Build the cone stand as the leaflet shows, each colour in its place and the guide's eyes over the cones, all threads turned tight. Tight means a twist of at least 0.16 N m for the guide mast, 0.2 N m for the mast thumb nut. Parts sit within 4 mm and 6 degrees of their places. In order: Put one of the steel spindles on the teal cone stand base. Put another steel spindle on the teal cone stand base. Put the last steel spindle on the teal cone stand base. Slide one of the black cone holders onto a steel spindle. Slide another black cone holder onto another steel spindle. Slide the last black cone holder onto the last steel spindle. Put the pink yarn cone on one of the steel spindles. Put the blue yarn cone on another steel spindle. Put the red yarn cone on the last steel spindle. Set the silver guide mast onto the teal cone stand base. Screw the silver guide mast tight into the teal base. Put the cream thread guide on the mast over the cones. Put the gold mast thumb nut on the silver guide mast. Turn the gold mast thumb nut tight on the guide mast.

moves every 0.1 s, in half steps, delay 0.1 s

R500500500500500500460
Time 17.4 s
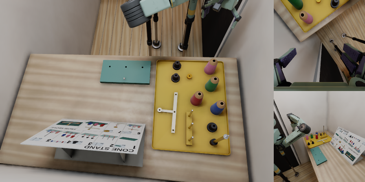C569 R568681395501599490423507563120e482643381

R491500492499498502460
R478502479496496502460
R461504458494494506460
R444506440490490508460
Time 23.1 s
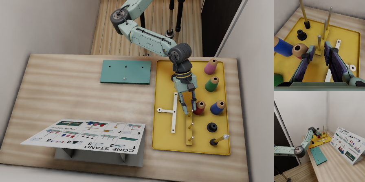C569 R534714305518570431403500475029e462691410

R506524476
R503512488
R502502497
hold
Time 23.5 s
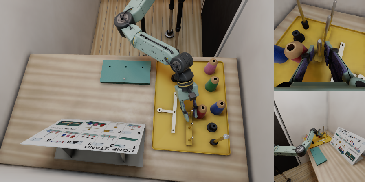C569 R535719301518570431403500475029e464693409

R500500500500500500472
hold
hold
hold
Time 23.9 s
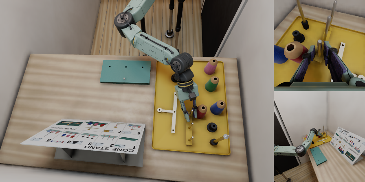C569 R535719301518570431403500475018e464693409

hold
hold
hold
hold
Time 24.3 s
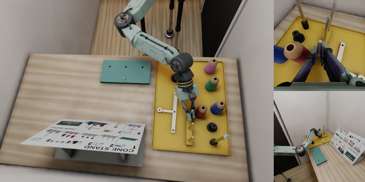C569 R535719301517570431403500475006e464693409

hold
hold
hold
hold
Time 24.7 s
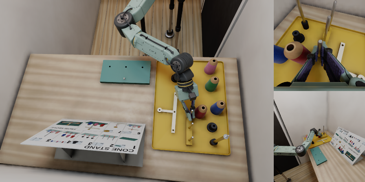C569 R535719301517570431403500475006e464693409

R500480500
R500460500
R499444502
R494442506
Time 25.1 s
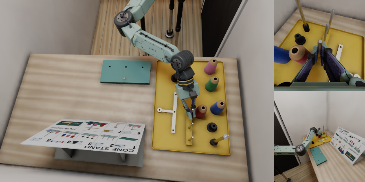C569 R535711301518570431403500475006e465689408

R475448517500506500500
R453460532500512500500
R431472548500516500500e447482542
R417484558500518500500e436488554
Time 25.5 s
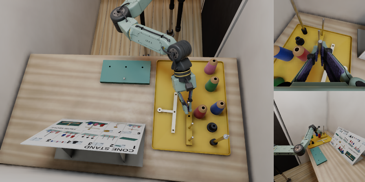C569 R526702307512570429402500483006e458684413

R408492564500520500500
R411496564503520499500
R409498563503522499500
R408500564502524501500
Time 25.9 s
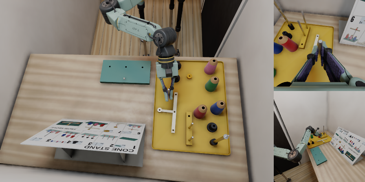C569 R509701320503569428400500496006e447685424

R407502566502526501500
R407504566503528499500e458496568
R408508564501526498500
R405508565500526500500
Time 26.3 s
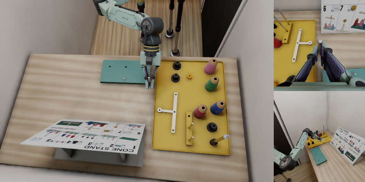C569 R489701334489570429401500515006e437685438

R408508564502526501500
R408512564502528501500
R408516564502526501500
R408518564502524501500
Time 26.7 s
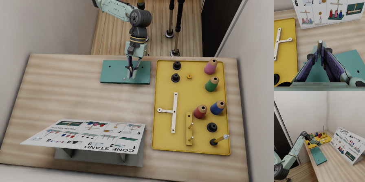C569 R466704350474570433407500536006e428688458

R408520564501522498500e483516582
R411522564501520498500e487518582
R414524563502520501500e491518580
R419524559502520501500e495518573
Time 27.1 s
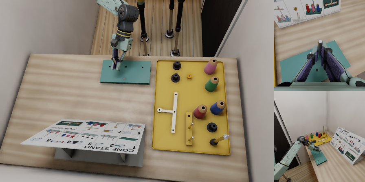C569 R446708364464570438413500550006e425693477

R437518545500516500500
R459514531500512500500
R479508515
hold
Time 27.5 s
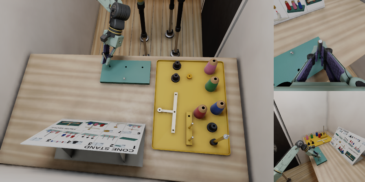C569 R437711371459570441418500557006e425695485

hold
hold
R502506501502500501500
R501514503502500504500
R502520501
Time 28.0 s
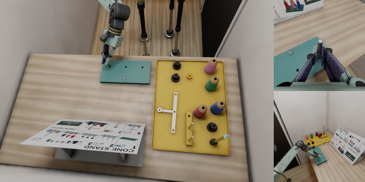C569 R437712371459570442418500557006e425695485

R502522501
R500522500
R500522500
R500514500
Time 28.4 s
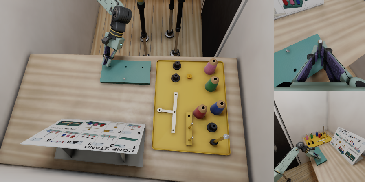C569 R437717371458570442418498557006e426698486

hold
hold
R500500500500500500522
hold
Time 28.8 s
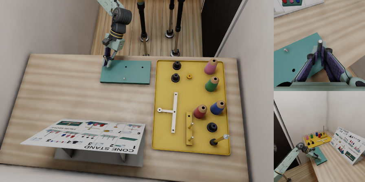C569 R437718371458570442418498557006e426699486

hold
hold
hold
hold
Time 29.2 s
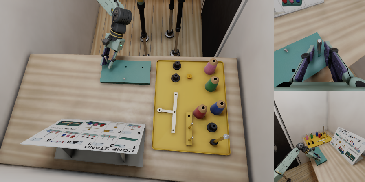C569 R437718371458570442418498557028e426699486

hold
hold
hold
R507488512
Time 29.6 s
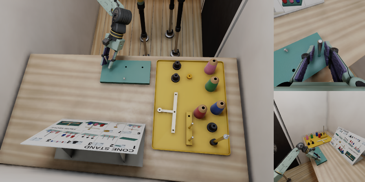C569 R437718371458570442418498557028e426699486

R518472524
R534456536501498498500
R548446543501494498500
R566444538501490498500
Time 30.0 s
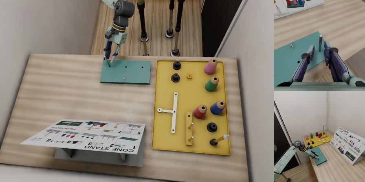C569 R442711377459570442417499556028e426696488

R584446526501486498500
R591458492501484498500
R594470461503482499500e499454421
R591482437503478499500e505460408
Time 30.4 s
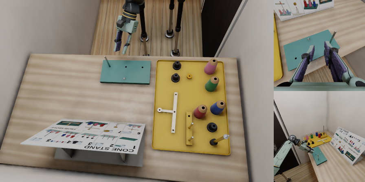C569 R460701379466570438412499547028e425689484

R582488425501476498500
R572494418501478498500
R569498411501480498500
R568500410501482498500
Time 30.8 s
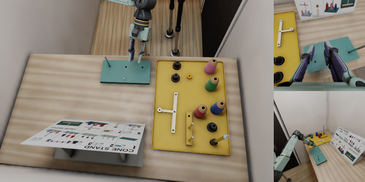C569 R477699363477572435405499532028e427682463

R564502413500484500500
R565502411498484499500
R568502410499482497500
R568502413501480498500e538494430
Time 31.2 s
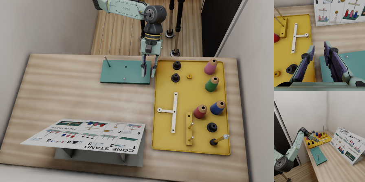C569 R494699341487573433402500519028e437681439

R567504415500478500500
R570506414498480499500
R573510416498484499500
R575510417500486500500
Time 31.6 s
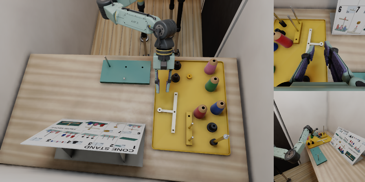C569 R507700325496574433400500506028e445680427

R574510422500486500500
R578512424498486499500
R572514430498488499500e564500449
R556512446498490499500
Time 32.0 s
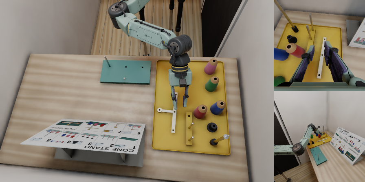C569 R526703306503574433400500495028e463680410

R540508464498492499500
R519506481
hold
hold
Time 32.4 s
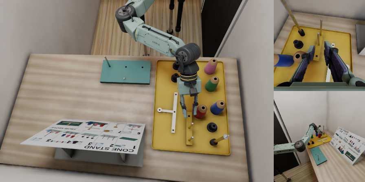C569 R532704301506574433400500492028e468680406

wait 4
R498500499
hold
hold
hold
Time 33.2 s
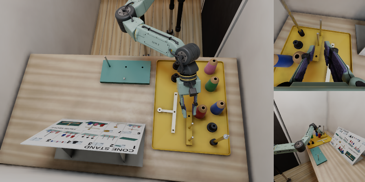C569 R531704301506574433400501492028e468680406

R505510489
R510522478502498501500
R511538464
R507548457
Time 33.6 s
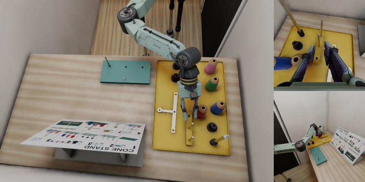C569 R533708296506575434400500491028e471683404

R506548458
R504542464
R501530472
R501522479
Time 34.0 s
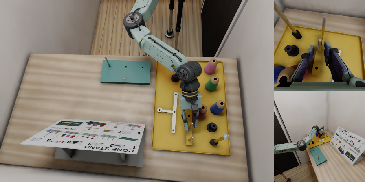C569 R534718289506575434400500491028e477687401

hold
R499502497
hold
R500500500499500502472
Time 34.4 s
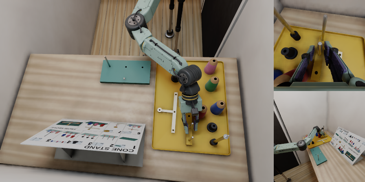C569 R534719287506575434400500491028e478688401

hold
hold
hold
hold
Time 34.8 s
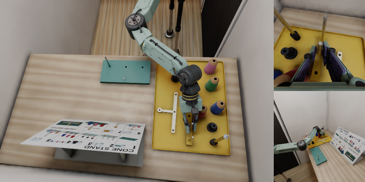C569 R534719287506574433400499491010e478688401

hold
hold
hold
hold
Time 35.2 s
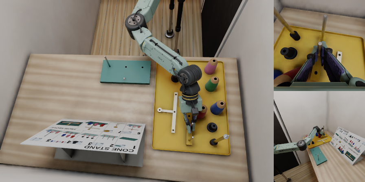C569 R534719287506574433400499491006e478688401

hold
hold
hold
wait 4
R502482501
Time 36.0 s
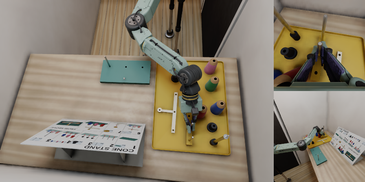C569 R534719287506574433400499491006e478688401

R502464501
R502446501e507470497
R498442503e502464501
R485446516500504500500
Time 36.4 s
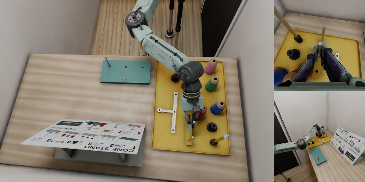C569 R534710287506574433400499491006e479684400

R469454533500508500500
R450470551500510500500
R438484567501512498500
R429490576501512498500
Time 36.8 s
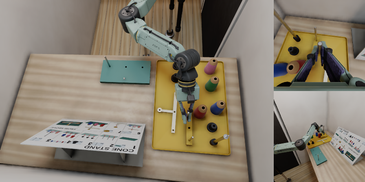C569 R526702296502574433400499497006e472679404

R429494576503512499500e426494555
R429498576502514501500
R428500578502516501500
R429502576503516499500
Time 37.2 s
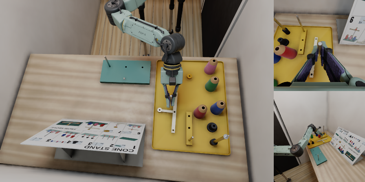C569 R509700315494574432400500508006e452679419

R427504576503518499500
R428506578502518501500
R429508576502516501500e451500568
R429510576503516499500
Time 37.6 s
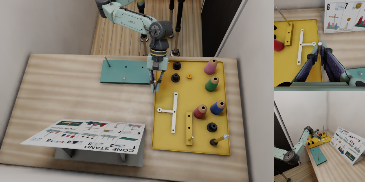C569 R495701330487574434402500519006e443680430

R429512576503518499500
R427516579500518500500
R429518576500516500500
R429520576503514499500
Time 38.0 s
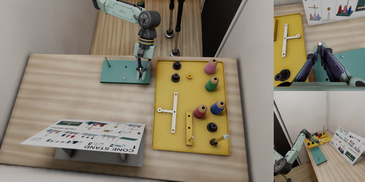C569 R480704347479574436405500531006e433683446

R429520576503514499500e472518587
R432522572502514501500e477518587
R437524569500512500500e485522586
R451520554500510500500e487516568
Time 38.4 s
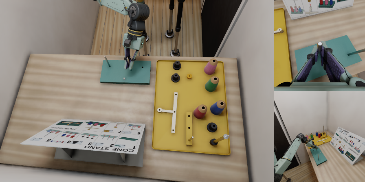C569 R463709364472574438409500541006e426688470

R467514536503508499500
R485508516
hold
R500500500
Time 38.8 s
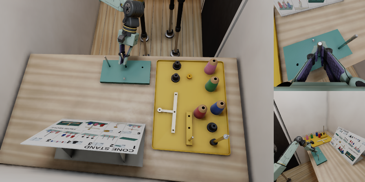C569 R459711369470575440410500544006e425690476

hold
R500500500
R498508499
R497516501
R497520501
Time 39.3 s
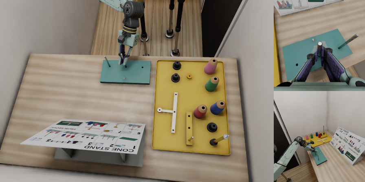C569 R459713369470575440410500544006e425691476

R500520500
R500524500
R498526499
R498514499
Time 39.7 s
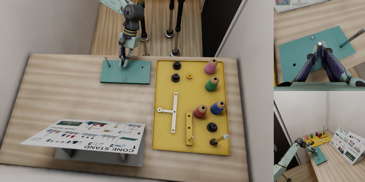C569 R459717369470575440410500544006e425693477

hold
hold
R500500500499500502522
hold
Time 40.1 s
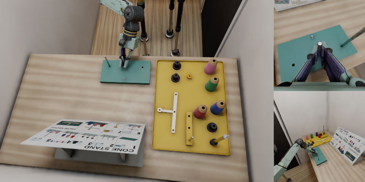C569 R459718369470575440410500544006e425694477

hold
R500500500
hold
hold
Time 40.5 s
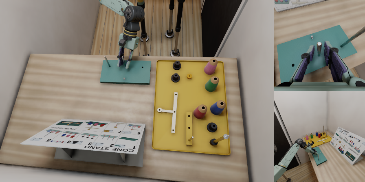C569 R459718369470574440410499544028e425694477

hold
hold
hold
hold
R505486510
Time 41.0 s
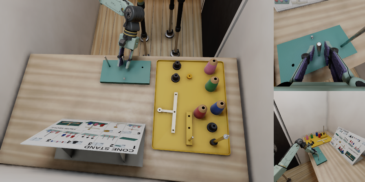C569 R459718369470574440410499544028e425694477

R511470524
R519450536
R526432541
R532418540
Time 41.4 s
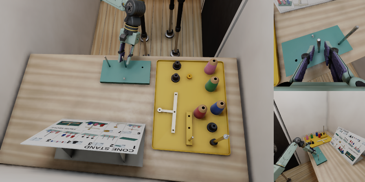C569 R461712374470574440410499544028e425691479

R536410533501498498500
R545404522e507428474
R553406506500498500500
R562418485500494500500
